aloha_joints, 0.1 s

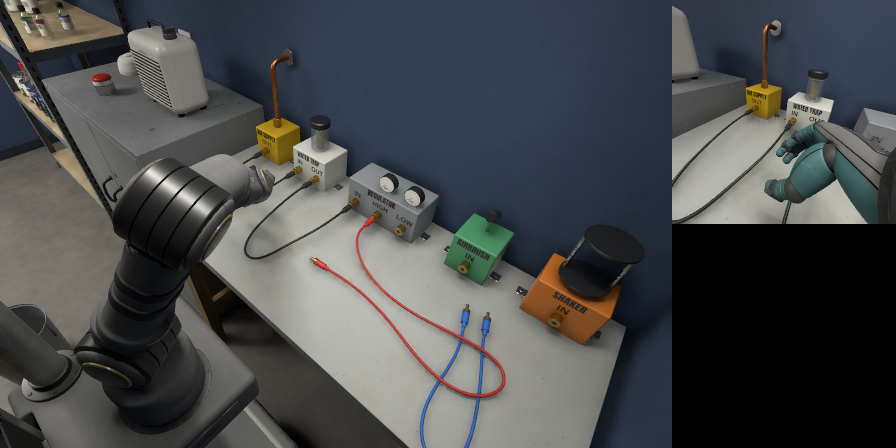R joints 60 27 84 130 -57 1 76, 440 228 110, -6 62 -78, 99 10 0, 31, tips 10 18 104, 18 61 106, 4 61 105. Torso joints 465. Base. Camera 58 -362 651, 56 46 -69, 66 -75 3
[1.043, 0.471, 1.460, 2.267, -0.997, 0.019, 1.325, 0.38, 0.010, 0.018, 0.104, 0.018, 0.061, 0.106, 0.004, 0.061, 0.105, 0.465, 0.000, 0.000, 0.000]

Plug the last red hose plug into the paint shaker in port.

[1.051, 0.477, 1.465, 2.268, -0.999, 0.022, 1.322, 0.38, 0.009, 0.017, 0.104, 0.018, 0.061, 0.105, 0.004, 0.061, 0.106, 0.465, 0.000, -0.028, -0.002]
